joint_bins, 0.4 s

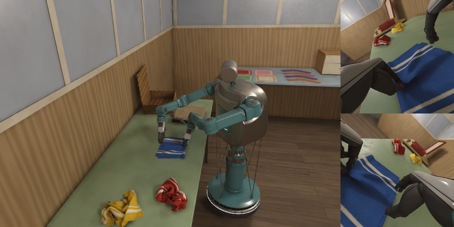R joints 72 22 -58 70 74 -65 -23, 611 -76 62, -3 2 -100, 50 86 0, 56, tips 15 11 125, 21 82 125, 4 83 125. L joints 86 0 -103 94 50 -108 161, 472 1 24, 21 -12 -97, -50 -87 0, 0, tips 16 -37 125, 17 -51 126, 6 -45 63. Torso joints 253. Base. Camera 1053 1473 1040, -28 -86 -43, -94 33 -3

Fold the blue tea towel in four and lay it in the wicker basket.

126 128 128 127 127 130 127 150 128 128 128 128 128 128 128 128 128 128 128 128 128 128 128 128 0 128 128 128 128 128 128 128 128 128 128 128 128 128
